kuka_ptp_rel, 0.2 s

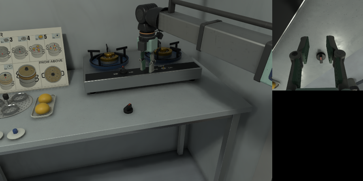R joints -23 94 168 168 0 -94 71, 783 311 139, 1 0 -100, -74 -67 -1, 32. Torso joints 639. Camera -70 530 531, 85 -17 -50, -21 -98 -3

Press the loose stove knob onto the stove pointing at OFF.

PTP_REL {A1 -3.09, A2 -1.25, A3 -6.4, A4 -6.4, A5 -0.08, A6 0.86, A7 2.12}
